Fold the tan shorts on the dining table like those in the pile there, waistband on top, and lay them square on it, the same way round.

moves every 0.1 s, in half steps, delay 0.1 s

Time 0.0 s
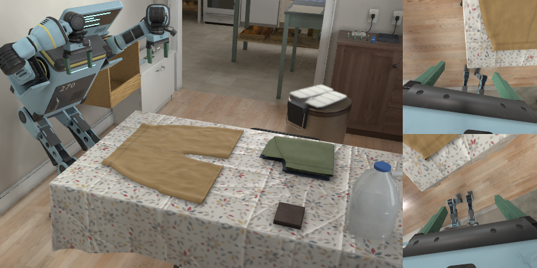C528 R366666711500600500443500417110e309641667 L448668761499600500443500418110e438640832

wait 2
B500502498
B500504496
B501506494
B501507493
B501509491
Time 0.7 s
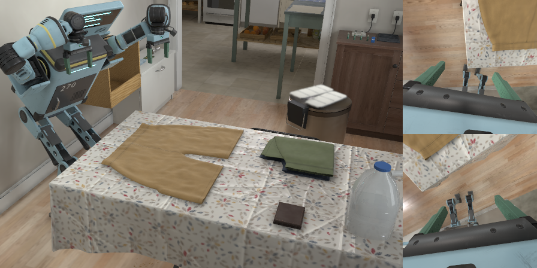C528 R366666712500600500442500418110e309641669 L449668761499600501442500419110e440640832

B501511489
B501513487
B501515486
B501516484
B502518482
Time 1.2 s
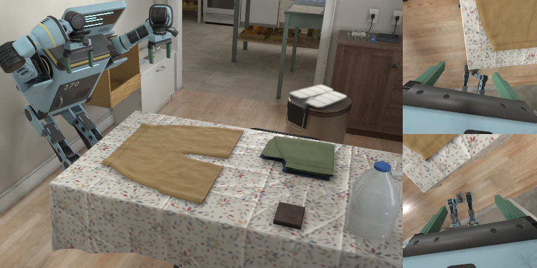C528 R366666715500600500438500421110e307641674 L451668760500600501438500422110e446640831

B502520480
B502521479
B502523478
B502524476
B503526474
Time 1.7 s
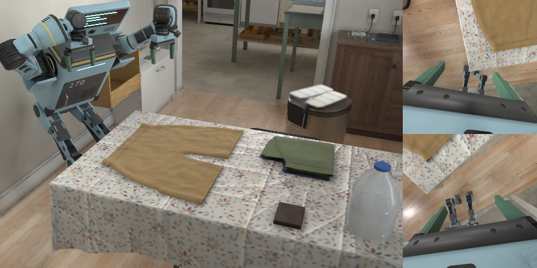C528 R367666719500600500432500427110e304641684 L455668757500600501431500427110e456640829

B503527473
B503529472
B503530470
B503531469
B503532468
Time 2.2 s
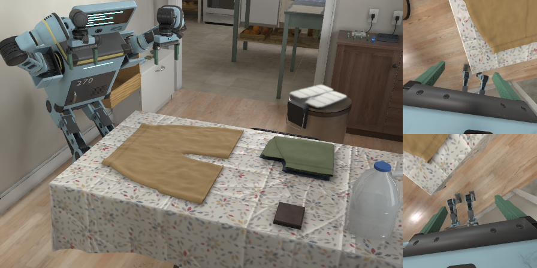C528 R368666726500600500424500435110e302641697 L460668754500600501424500435110e469640825

B504533467
B504534465
B504536464
B504537464
B504537464
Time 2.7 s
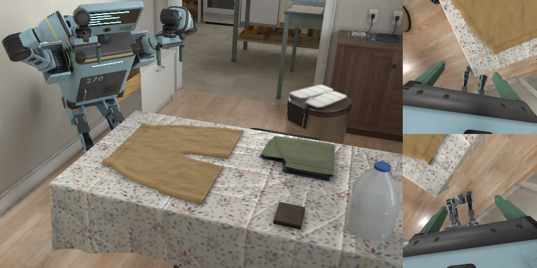C528 R370666733500600500416500445110e301641714 L465668749500600501416500446110e483640818

B504538462
B504538461
B505539461
B505540461
B505541460
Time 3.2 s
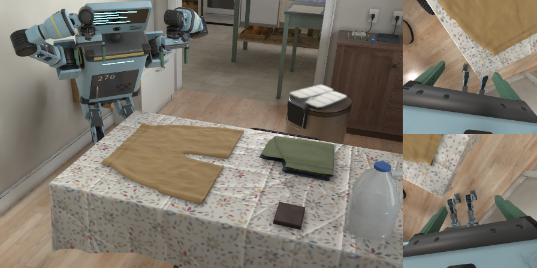C528 R374666740500600500409500458110e303641731 L470668742500600501409500458110e498640809

B504541459
B504540459
B505540459
B505541459
B505542459
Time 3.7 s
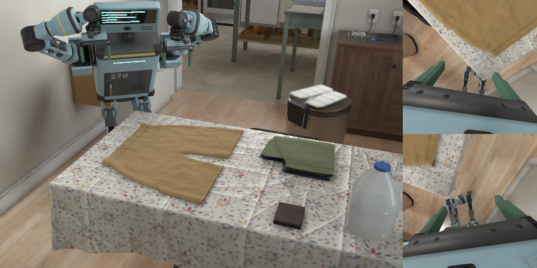C528 R379666748500600499404500472110e307641750 L474668735500600501404500473110e512640796

B505542459
B505541460
B504540460
B504540460
B505540460
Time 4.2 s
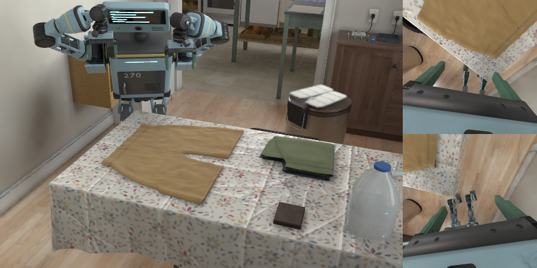C528 R385666754500600499401500487110e314641768 L477668727500600501401500488110e524640782

B505539461
B504539461
B504539461
B504538463
B504537464
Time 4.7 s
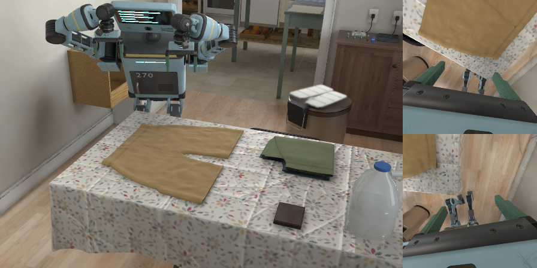C528 R391666759500600499400500500110e322641780 L479668720500600501400500501110e531640770

B504536464
B504534465
B504533466
B504533467
B503533468
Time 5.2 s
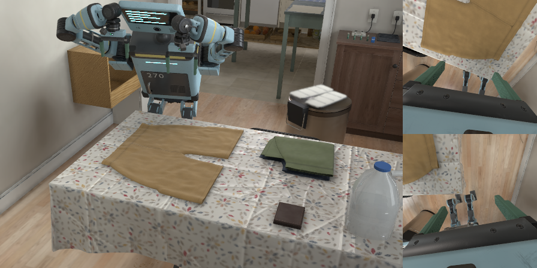C528 R398666763500600499401500515110e334641795 L479668712500600501401500516110e539640752

B503531470
B503529471
B503528472
B503527473
B503525475
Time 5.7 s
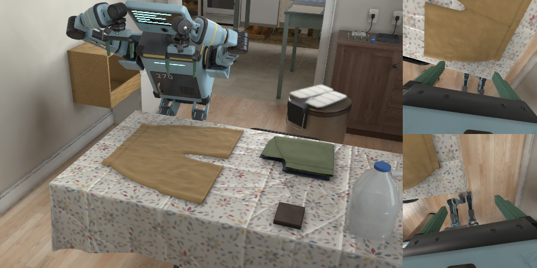C528 R404666766500600499403500525110e343641805 L479668706500600501404500526110e543640739

B502523477
B502522478
B502521479
B502519481
B501517483
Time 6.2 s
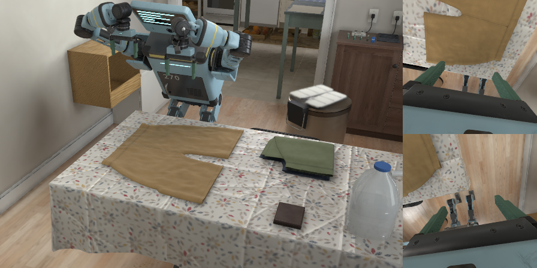C528 R409666767500600499406500533110e351641811 L479668702500600501406500534110e545640729

B501516485
B501514486
B501512488
B501510490
B501508491
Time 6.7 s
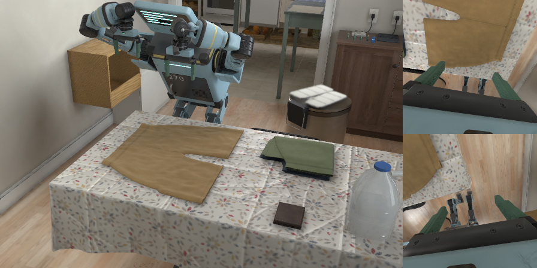C528 R411666768500600500407500538110e356641815 L478668699500600501408500539110e546640724

B501507493
B501505495
B500503497
hold
hold
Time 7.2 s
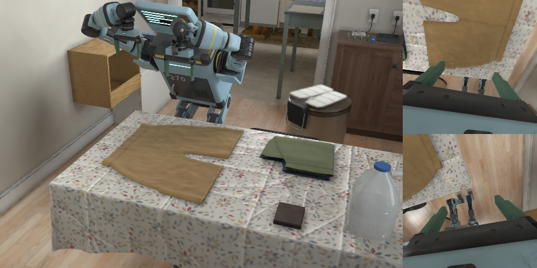C528 R412666768500600500408500539110e358641816 L478668698500600501408500540110e546640721

hold
hold
hold
B505505498
B514513494
B522521490
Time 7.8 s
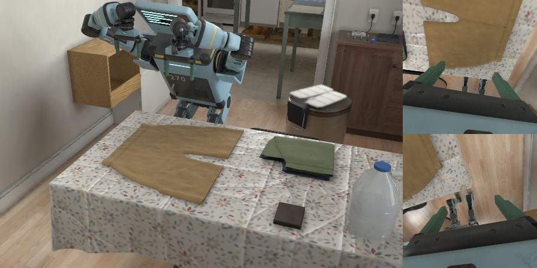C528 R412666767500600499408500540110e359641814 L477668696501600500409500541110e546640718

B525524490
B522521491
B514513494
hold
hold
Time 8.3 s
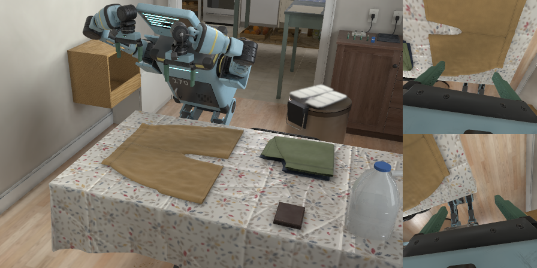C528 R415667756500600500410500543110e363641805 L478669683500600501410500543110e547640704

B500500500
B502501499
B503503499
B504504499
B504504498
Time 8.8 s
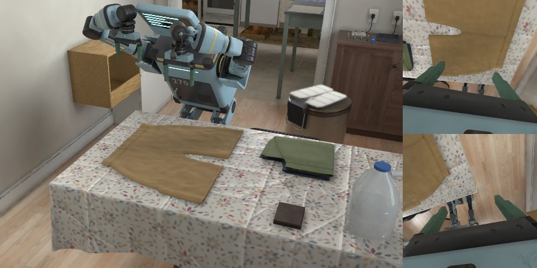C528 R415666755500600500410500543110e363641804 L478668683500600501410500543110e547640703

B505505498
B506505498
B506506497
B506506497
B507507497
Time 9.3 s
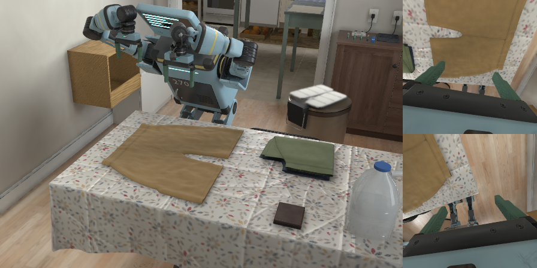C528 R416666752500600500410500544110e364641802 L478668679500600501410500544110e547640699

B507507497
B508507497
B508507497
B508507497
B508507497
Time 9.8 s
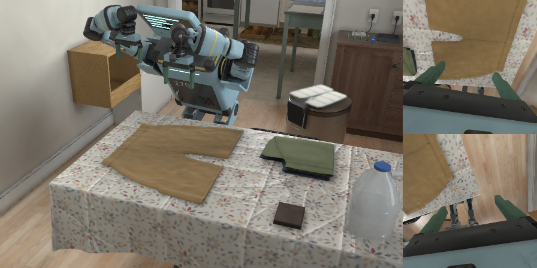C528 R417666748500600500411500545110e365641798 L478668674500600501411500545110e547640693

B508508497
B507508496
B507507496
B507506497
B507506498
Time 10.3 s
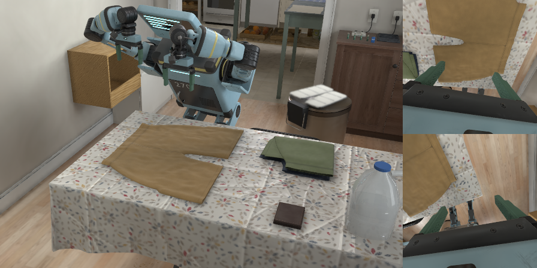C528 R417666743500600499411500546110e367641794 L478668669500600501411500546110e547640687

B507506497
B506506497
B505506498
B505505498
B505504498
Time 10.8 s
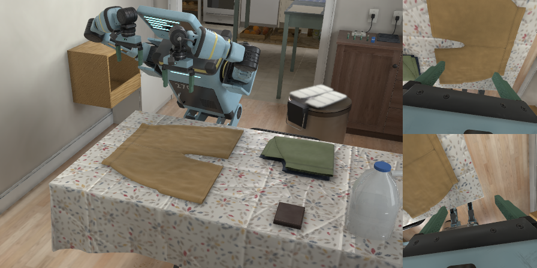C528 R418666740500600500411500547110e368641791 L478668665500600501412500547110e547640682

B504503498
B503503499
B502502499
B501502499
hold
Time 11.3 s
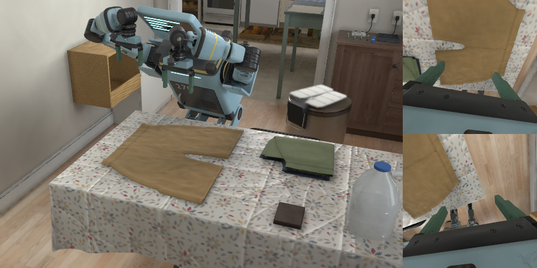C528 R418666738500600500412500547110e368641790 L478668663500600501412500548110e547640680

hold
B501500500
hold
B502501500
B502502499
B502503499
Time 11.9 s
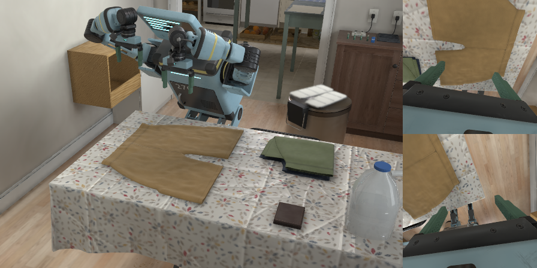C528 R418666738500600499412500547110e368641789 L478668662500600501412500548110e547640679

B503503499
B503503499
B503503498
B504503498
B504503499
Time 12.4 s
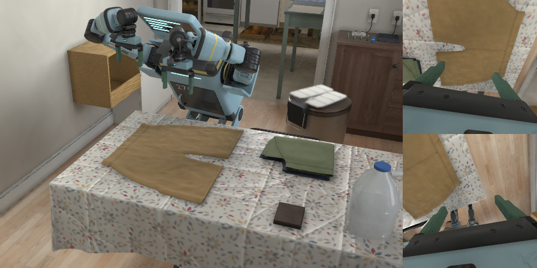C528 R419666736500600500412500548110e369641788 L477668660500600501412500548110e547640677

B504504499
B504504498
B504504498
B503503499
B503503499
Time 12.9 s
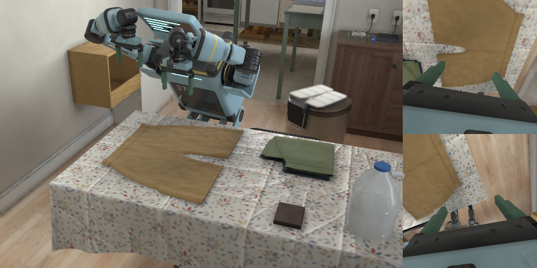C528 R419666733500600500412500548110e370641786 L477668657500600501413500549110e547640674

B500500500
hold
hold
hold
hold
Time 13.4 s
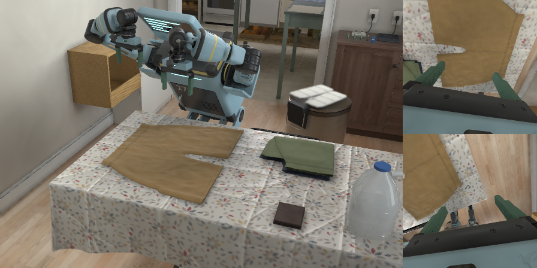C528 R419666734500600499412500548110e370641786 L477668658500600500413500549110e547640674

hold
hold
hold
hold
hold
hold
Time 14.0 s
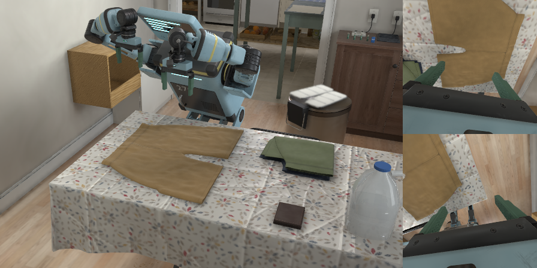C528 R419666733500600500412500548110e370641786 L477668657500600501413500549110e547640674

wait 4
R500502474498498501496 L509502480498498501496
R498506450496496501491 L518504456494496502491
R498510432494496502500 L527508441493496504500
R498512429494496502494 L525510440493496504494
R497514424493496504500e520500458 L526512437493494504500
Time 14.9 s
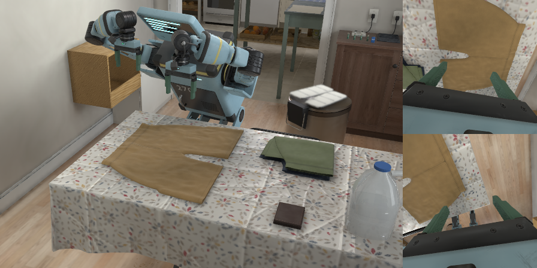C528 R419668722499600497411500546095e371642780 L482669648499600497412500547095e550641673

R495518421493494504494e521500459 L528514433493494504494
R495520419493494504500 L531518430490494503500
R496524417493496504494 L531522428490494503494
R495528416491496505500 L528526427490494503500e512514493
R495532413491494505494 L528530427490494503494e513514494
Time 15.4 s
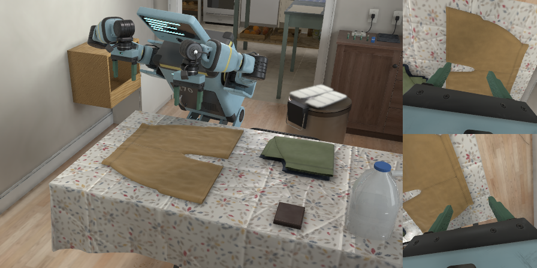C528 R418673701496599490409500542083e377644767 L489674630496599489409501542083e554646671

R494536414493494504500 L527534429491496505500e512518493
R494540414491494502494 L527540426491496505494
R494546417490496503500 L524542428490494503500
R493548420491496505494 L522544432490494503494
R493550423493496504500 L519546435490496503500
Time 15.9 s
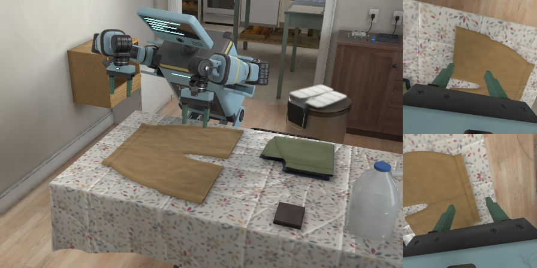C528 R416685676493598482407500537065e385650752 L496686608493598480407500536065e557653668

R493552425491496502495 L517550436493496504495
R492556431491496502500 L514552442493496504500
R490556435493496504496 L511554447493496504496
R490556441493498504500 L508554450491498502500
R490556444493498504496 L504556452491498502496e486522493
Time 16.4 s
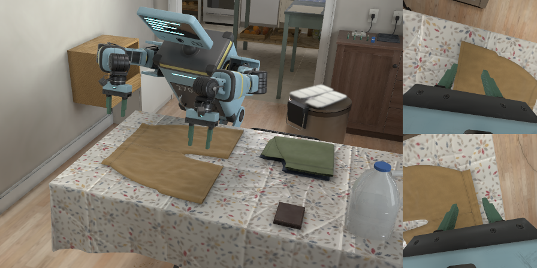C528 R414700657491597476406500533056e392659743 L500700593490596473406500534056e554661665

R489556449494498502500 L501554457494498502500
R491556455494500502497 L499550464494500502497
R490554459494500502500 L497552468494500502500
R491552464494500502500 L494550471494500502500
R490554469 L492552475
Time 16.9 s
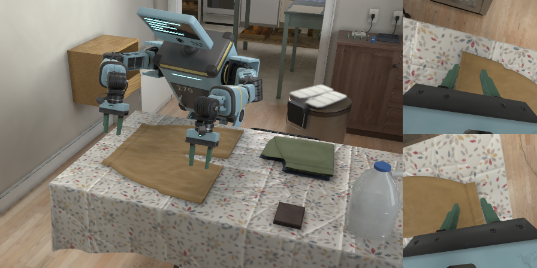C528 R411714645490595471406500533049e398668736 L499714583489594468406500533049e550668664

R491556474496500501496 L492556478496500501496
R492556478 L495558481496500501500
R495554481496500501500 L494556484
R494552484 L496550485497500500500
R494546487 L495544488
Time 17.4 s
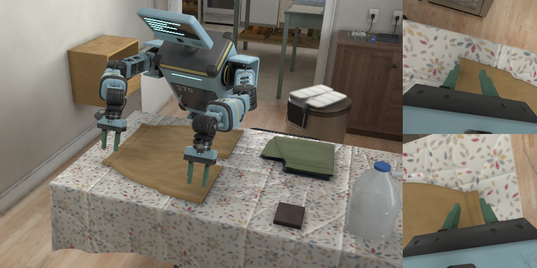C528 R409729639489594468406500533045e402677733 L498729578488593465406500533045e544677663

R498526494498500501500 L498526494498500501500
R499508498
L500498500
hold
hold
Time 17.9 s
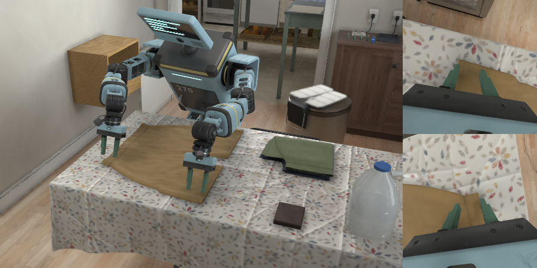C528 R409733638489594467406500533045e403679733 L497733577488593465406500533045e543679663

R502508499 L500508500
R500514497 L499514498
R501520494 L497520497
R501522494 L497522497
R501522494 L497520497
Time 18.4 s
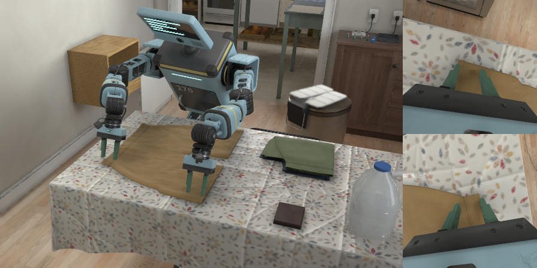C528 R409737637489594468406500533045e404681732 L497737577488593465406500533045e542681663

R499516496 L497514497
R499510498 L497508500
R500504500 L500504500
hold
hold
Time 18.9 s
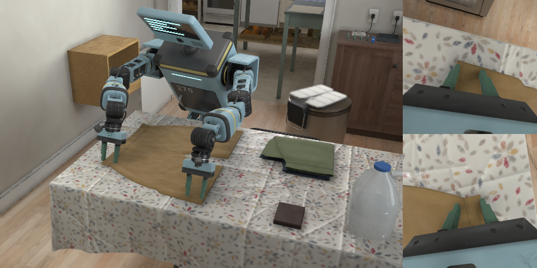C528 R409739637489594468406500533045e405682731 L497739577488593465406500533045e541682663

hold
R500502500 L500504500
R500504500 L500506500
R500508500 L500508500
R500508500 L500506500
R500506500502500499497 L500506500
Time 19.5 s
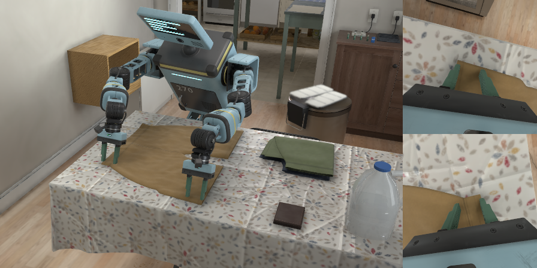C528 R409740637489594468406500533045e405683731 L497740577488593465406500533045e540683663

R500506500 L500506500
R500508500 L500508500
R500508500 L500508500500498500497
L500508500
L500508500
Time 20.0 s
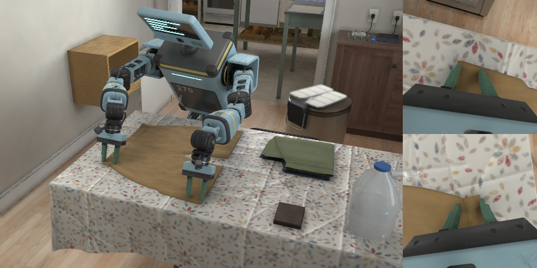C528 R409741637489594468406500533042e406684731 L497742577488593465405500532042e540684663

R500508500501498502503 L500510500
hold
R500508500500500500500
R502508499500500500497 L500510500500502500503
hold
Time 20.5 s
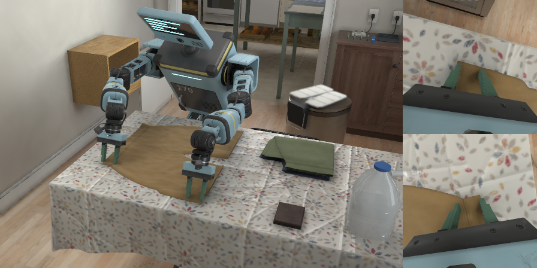C528 R409741637489594467405500532042e406684731 L497742577488592464405500532043e541684663

L502510499502500499500
L502510499502500499497
hold
hold
R500508500502500499503
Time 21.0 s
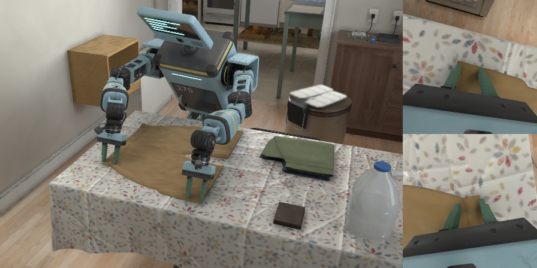C528 R409741637489594467405500532042e406684731 L497742577488592464405500533042e541684663

hold
hold
R500508500501500502493 L502510499502500499496
R502508499 L500510500
R503510497500500500490 L497510500502500499494
